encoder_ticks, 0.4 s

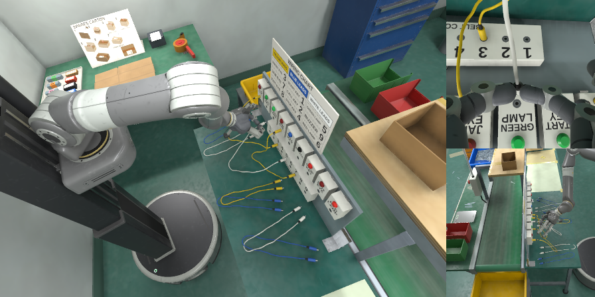R joints 39 72 36 120 26 -61 -113, 658 -27 952, 74 -4 -67, 12 99 7, 3, tips 0 -18 159, 30 91 178, 0 9 161, -30 91 178. Torso joints 988. Base. Camera 286 -576 1781, 17 53 -83, 87 -48 -13
2491,2865,2457,3414,2343,1353,757,3,0,-18,159,30,91,178,0,9,161,-30,91,178,988,0,0,2048

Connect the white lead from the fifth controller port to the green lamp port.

2486,2860,2456,3402,2343,1368,753,0,0,-8,152,30,93,177,0,-4,153,-30,93,177,988,0,0,2048
